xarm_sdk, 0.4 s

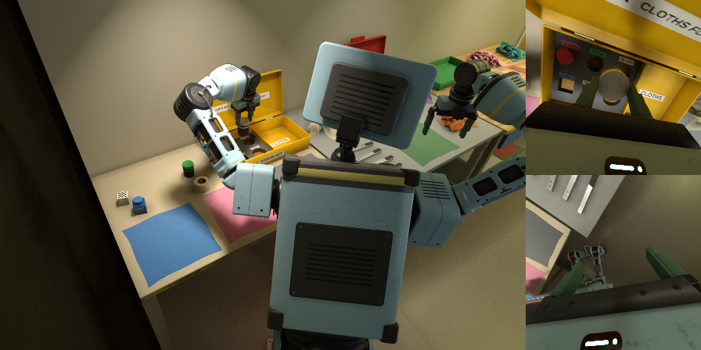R 359 -345 1111, 0 0 -100, 0 -100 0, 110. L 569 349 950, 12 10 -99, 70 -71 1, 50. Base. Camera -641 172 1742, 74 5 -67, 10 -99 4
right.set_servo_cartesian([359.2, -345.5, 1111.3, 180.0, -0.1, 0.0])
right.set_gripper_position(850)
left.set_servo_cartesian([568.9, 348.8, 950.2, 179.4, -8.8, 44.7])
left.set_gripper_position(388)
base.move(0.0, 0.0, 0.0)

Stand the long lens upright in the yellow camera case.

right.set_servo_cartesian([359.1, -345.5, 1111.0, 180.0, -0.1, 0.0])
left.set_servo_cartesian([591.9, 325.6, 930.5, 179.2, -8.9, 44.8])
left.set_gripper_position(312)
base.move(-0.1, 0.0, 0.0)
